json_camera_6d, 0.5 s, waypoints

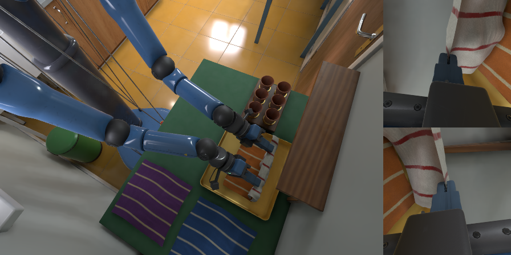R 230 194 642, 81 55 20, 33 -15 -93, 2. L 296 78 684, 82 53 20, -32 15 93, 2. Base. Camera 796, -8 -38 -92
{"right": {"position": [0.230, 0.194, 0.642], "rotation": [0.479, -0.825, 0.301, 0.329, -0.149, -0.933], "gripper": 0.002}, "left": {"position": [0.296, 0.078, 0.684], "rotation": [-0.470, 0.832, -0.296, -0.325, 0.149, 0.934], "gripper": 0.002}, "base": [0.000, 0.000, 0.000]}

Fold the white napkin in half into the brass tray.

{"right": {"position": [0.207, 0.191, 0.672], "rotation": [0.476, -0.827, 0.300, 0.415, -0.089, -0.905], "gripper": 0.003}, "left": {"position": [0.273, 0.074, 0.715], "rotation": [-0.473, 0.831, -0.294, -0.413, 0.085, 0.907], "gripper": 0.003}, "base": [0.000, 0.000, 0.000]}
